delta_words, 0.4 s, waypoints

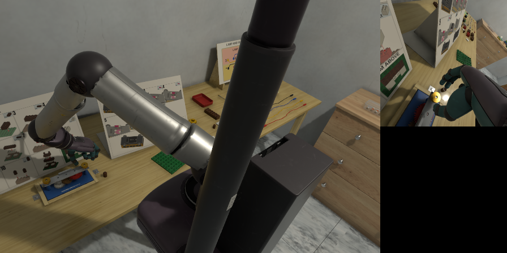R -299 765 705, 0 100 0, 75 0 66, 44, tips 15 17 124, 24 76 125, 6 76 125, -10 40 66, -21 39 60. Base. Camera 1621, 9 61 79, 99 -14 0

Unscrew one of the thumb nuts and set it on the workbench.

R down 29 near 1 tipaway 0 close 1t500500500i500500500m501500500r500500501l500499500 B500500500
